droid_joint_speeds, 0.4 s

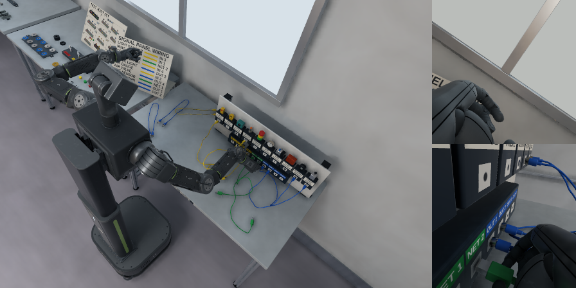R joints 33 25 -26 60 -15 -64 122, 643 -413 47, 56 -4 -83, 0 -100 5, 5, tips 14 25 91, 15 48 93, 5 38 53, -9 36 47, -18 35 43. L joints -47 73 49 114 100 -19 60, 505 401 389, 55 -79 -26, -82 -57 0, 14, tips 14 -21 90, 14 -58 91, 5 -37 62, -9 -33 56, -18 -33 50. Torso joints 799. Base. Camera -280 -700 1390, 51 33 -79, 66 -74 13

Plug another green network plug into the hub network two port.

[0.02, -0.01, 0.00, -0.04, -0.01, 0.01, 0.00, 1.00, 0.001, 0.003, 0.000, 0.002, -0.003, -0.002, 0.000, 0.000, 0.000, 0.000, 0.000, 0.000, 0.000, 0.000, 0.000, 0.00, 0.00, 0.00, 0.00, 0.00, 0.00, 0.00, 0.83, 0.000, 0.000, 0.000, 0.000, 0.000, 0.000, 0.000, 0.000, 0.000, 0.000, 0.000, 0.000, 0.000, 0.000, 0.000, 0.000, 0.000, 0.000, 0.000]
